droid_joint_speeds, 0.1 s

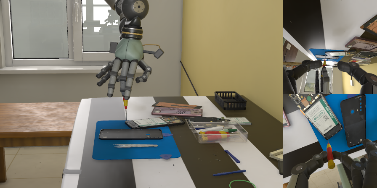R joints 88 -11 -113 94 -71 4 -61, 329 96 799, -12 -9 -99, -24 -97 11, 5, tips 0 -12 144, 23 78 145, 0 11 145, -23 78 145. L joints 74 81 -117 112 -31 24 -64, 348 270 788, 0 -71 -71, 100 0 0, 29, tips 0 24 129, 23 -102 129, 0 -23 131, -23 -103 129. Torso joints 727. Base. Camera 321 -1054 1051, 4 97 -22, 100 -4 0

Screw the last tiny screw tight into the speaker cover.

[-0.29, 0.34, 0.31, 0.12, -0.09, -0.29, 1.91, 1.00, 0.000, 0.000, 0.000, 0.000, 0.000, 0.000, 0.000, 0.000, 0.000, 0.000, 0.000, 0.000, 0.00, 0.00, 0.00, 0.00, 0.00, 0.01, 0.00, 0.77, 0.000, 0.000, 0.000, 0.000, 0.000, 0.000, 0.000, 0.000, 0.000, 0.000, 0.000, 0.000, 0.000, 0.000, 0.000, 0.00]
